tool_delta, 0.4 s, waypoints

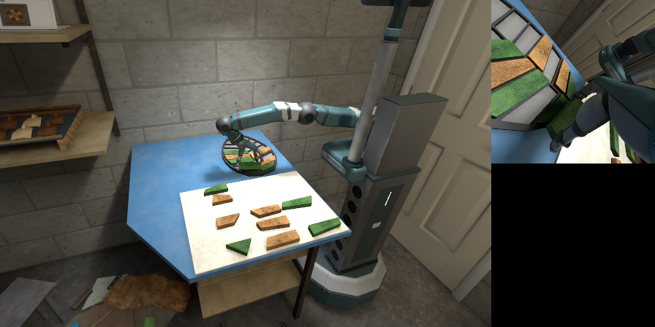R 31 644 1001, 4 99 -13, 95 1 31, 93, tips 15 -10 124, 21 95 127, 4 102 125. Base. Camera 711, 1 54 84, 100 -2 0

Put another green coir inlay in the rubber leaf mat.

R502500500500500500485t499512503i498501499m501491500 B572500500
